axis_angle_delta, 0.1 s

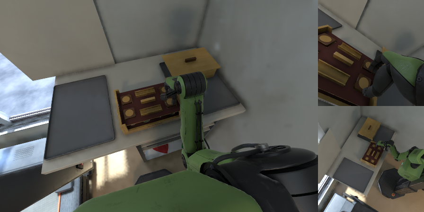R 453 -163 126, 4 -2 -100, 100 -2 4, 54, tips 15 12 124, 24 81 125, 6 81 125, -10 41 62. Base. Camera 118 -18 601, 52 -14 -84, -26 -97 0

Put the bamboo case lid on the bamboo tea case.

position: 0.0 0.0 0.5; rotation: -0.38 -0.92 0.11 0.1; gripper: 5.4; thumb: 0.0 0.0 0.0; index: 0.0 0.0 0.0; middle: 0.0 0.0 0.0; ring: 0.0 0.0 0.3
